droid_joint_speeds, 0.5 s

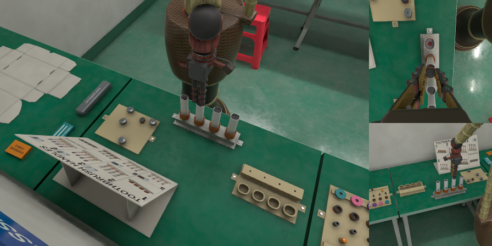R joints -27 3 39 104 1 34 113, 442 214 194, -1 0 -100, -100 -7 1, 19. Torso joints 298. Base. Camera 895 424 787, -47 -29 -84, -50 86 -2

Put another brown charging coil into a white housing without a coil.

[-0.01, 0.02, 0.01, -0.01, -0.03, -0.01, 0.06, 0.94, 0.000, 0.000, 0.000, 0.000]
